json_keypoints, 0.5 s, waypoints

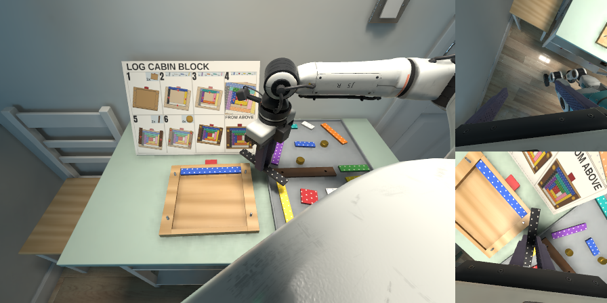R 372 -330 79, 0 -1 -100, 16 -99 1, 22. L 260 402 307, 0 0 -100, 0 -100 0, 128. Base. Head -34 48. Camera 135 -44 525, 55 -38 -74, -56 -83 0
{"right": {"points": [372.0, -329.6, 199.0, 368.7, -309.4, 78.9, 375.4, -351.2, 79.2]}, "left": {"points": [259.3, 402.1, 426.7, 259.7, 328.1, 306.7, 259.3, 476.1, 306.7]}, "base": [0.0, 0.0, 0.000], "head": [-0.600, 0.837]}

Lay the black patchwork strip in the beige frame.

{"right": {"points": [421.2, -143.2, 197.9, 425.3, -134.0, 77.9, 417.1, -152.5, 78.0]}, "left": {"points": [259.3, 402.1, 426.9, 259.7, 328.1, 307.0, 259.3, 476.1, 306.8]}, "head": [-0.598, 0.837]}
